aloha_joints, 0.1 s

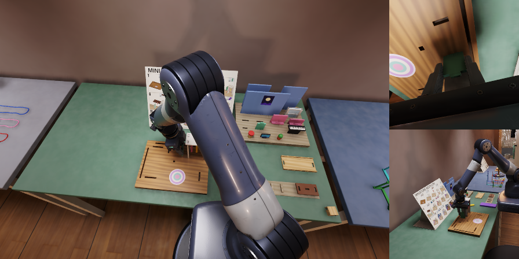R joints -42 56 86 -14 49 142, 408 258 60, 0 -26 -97, 100 0 0, 39. Torso joints 573. Base. Head 5 55. Camera 12 161 787, 57 5 -82, 10 -100 0
[-0.733, 0.972, 1.500, -0.252, 0.863, 2.486, 0.35, 0.573, 0.000, 0.000, 0.000, 0.095, 0.964]

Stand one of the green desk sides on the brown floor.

[-0.733, 0.976, 1.497, -0.253, 0.863, 2.487, 0.44, 0.572, 0.000, 0.000, 0.001, 0.095, 0.963]
